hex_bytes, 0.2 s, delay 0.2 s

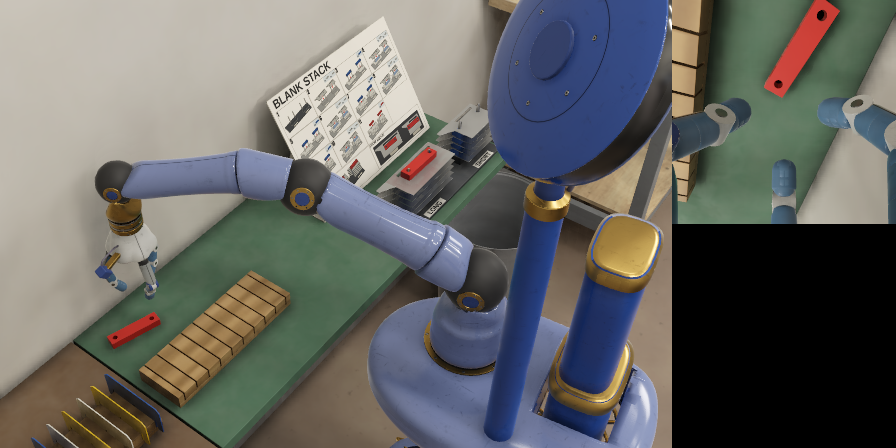R -385 1260 1136, 0 100 -2, -62 2 79, 50, tips 0 -33 146, 29 17 146, -28 16 146. Base. Camera 1379, -1 70 72, 100 1 0

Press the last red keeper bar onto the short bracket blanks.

8478049608027E281DA75800800800800800800800800800800800800
